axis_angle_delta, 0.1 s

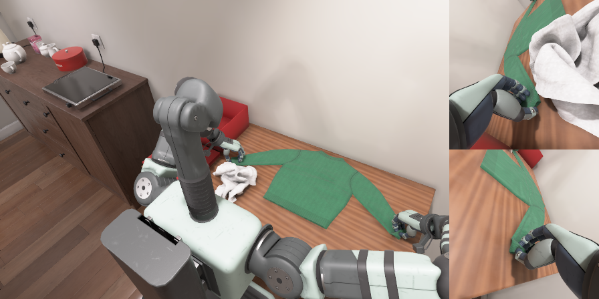R 450 -404 12, 2 3 -100, 61 79 4, 6, tips 14 34 100, 17 51 103, 3 56 103, -10 56 102. L 452 222 13, 2 -3 -100, -61 79 -3, 25, tips 12 -19 105, 18 -57 105, 4 -58 105, -10 -58 102. Base. Camera -204 -329 863, 54 50 -67, 59 -80 -11

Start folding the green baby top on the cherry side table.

right position: 0.2 0.2 -0.1; gripper: 0.0; thumb: 0.1 1.5 -0.6; index: 0.0 -1.0 -0.3; middle: 0.0 -0.7 -0.1; ring: 0.0 -0.3 0.0
left position: 0.2 -0.3 -0.1; rotation: -0.91 -0.36 -0.19 0.1; gripper: 1.6; thumb: 0.0 -0.6 0.0; index: 0.0 0.5 0.0; middle: 0.0 0.5 0.0; ring: 0.0 0.5 0.0
base: 0.0 0.0 0.0
